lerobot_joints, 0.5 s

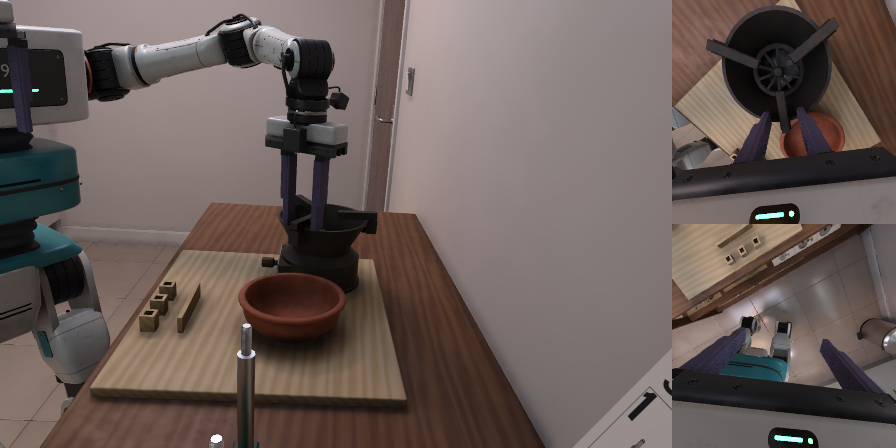R joints 126 36 -83 120 -51 98 -91, 283 -114 298, 0 0 -100, 0 -100 0, 128. L joints 109 30 -114 65 -70 85 126, 582 246 154, 0 1 -100, 100 10 0, 44. Torso joints 372. Base. Camera 1084 -425 436, -51 79 -32, 83 56 7
{"right_j1.pos": 125.5, "right_j2.pos": 36.3, "right_j3.pos": -82.9, "right_j4.pos": 120.3, "right_j5.pos": -50.7, "right_j6.pos": 98.3, "right_j7.pos": -91.2, "right_grip.pos": 100, "left_j1.pos": 109.3, "left_j2.pos": 30.1, "left_j3.pos": -113.5, "left_j4.pos": 65.0, "left_j5.pos": -69.6, "left_j6.pos": 85.4, "left_j7.pos": 126.3, "left_grip.pos": 35, "t1.pos": 372.0, "forward.pos": 0.0, "left.pos": 0.0, "turn_left.pos": 0.0}

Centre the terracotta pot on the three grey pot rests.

{"right_j1.pos": 125.6, "right_j2.pos": 36.3, "right_j3.pos": -82.9, "right_j4.pos": 120.3, "right_j5.pos": -50.6, "right_j6.pos": 98.3, "right_j7.pos": -91.1, "right_grip.pos": 100, "left_j1.pos": 113.0, "left_j2.pos": 31.8, "left_j3.pos": -112.2, "left_j4.pos": 71.6, "left_j5.pos": -71.1, "left_j6.pos": 84.5, "left_j7.pos": 126.6, "left_grip.pos": 35, "t1.pos": 371.9, "forward.pos": -0.2, "left.pos": 0.0, "turn_left.pos": 0.0}
